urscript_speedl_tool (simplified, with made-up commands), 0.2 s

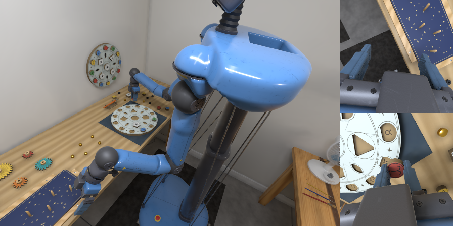R -171 795 1170, 1 100 0, -57 0 82, 29. L -242 693 313, -47 85 -24, -45 0 89, 94. Base. Camera 880, 9 61 79, 99 -15 0

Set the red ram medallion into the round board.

right: speedl(in_tool([0.270, -0.038, 0.036, -0.02, -0.01, -0.99]), a=5)
right: rq_move(210)
left: speedl(in_tool([0.000, 0.000, 0.000, 0.00, 0.00, 0.00]), a=5)
left: rq_move(0)
set_base([0.000, 0.000, 0.00])
